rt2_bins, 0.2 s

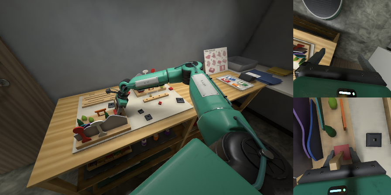R 632 -147 55, 7 42 -90, 99 -17 0, 47. L 431 364 255, 0 0 -100, 0 100 0, 110. Base. Head -34 39. Camera 125 -47 564, 64 -44 -63, -57 -82 0

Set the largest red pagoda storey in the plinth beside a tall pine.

0 128 128 128 128 128 128 94 128 128 128 128 128 128 0 128 128 128 128 128
